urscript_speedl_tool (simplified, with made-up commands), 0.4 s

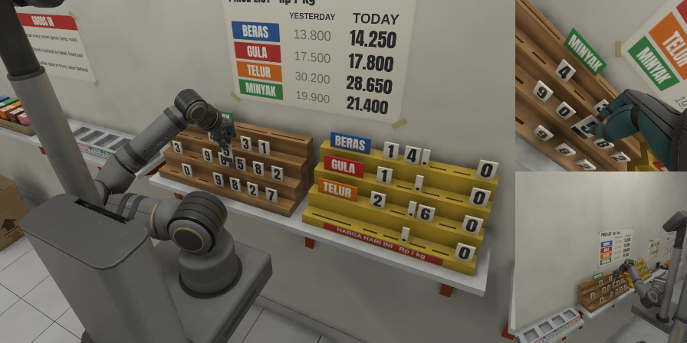R -141 550 927, 3 100 6, 56 -6 82, 0, tips 13 30 104, 14 45 106, 6 36 60. Base. Camera 1585, -5 57 82, 100 9 0

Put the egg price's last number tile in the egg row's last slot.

speedl(in_tool([-0.232, 0.047, -0.037, 0.00, 0.00, 0.00]), a=5)
rq_move(255)
set_thumb([0.000, 0.000, 0.000])
set_index([0.000, 0.000, 0.000])
set_middle([0.000, 0.000, 0.000])
set_base([0.000, 0.000, 0.000])
